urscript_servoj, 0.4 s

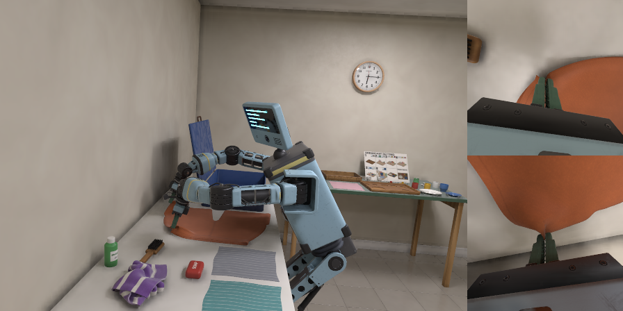R joints 132 18 -124 57 -78 55 -141, 734 -195 63, 36 -1 -93, 0 100 -1, 4. L joints 118 26 -95 82 74 -76 60, 635 133 42, 28 0 -96, 2 -100 0, 4. Torso joints 362. Base. Camera 273 1685 662, 6 -99 -16, -100 -7 6
servoj([2.2986, 0.3060, -2.1591, 1.0012, -1.3554, 0.9513, -2.4676]) # right
rq_move(245) # right
servoj([2.0509, 0.4533, -1.6495, 1.4396, 1.2940, -1.3193, 1.0497]) # left
rq_move(246) # left
set_torso([0.362])
set_base([0.000, 0.000, 0.0000])

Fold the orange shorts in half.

servoj([2.4347, 0.3887, -2.1676, 1.2161, -1.3814, 0.9846, -2.3595]) # right
rq_move(241) # right
servoj([2.1098, 0.4848, -1.6605, 1.5200, 1.3131, -1.3334, 1.0942]) # left
rq_move(255) # left
set_torso([0.359])
set_base([0.000, 0.000, -0.0001])
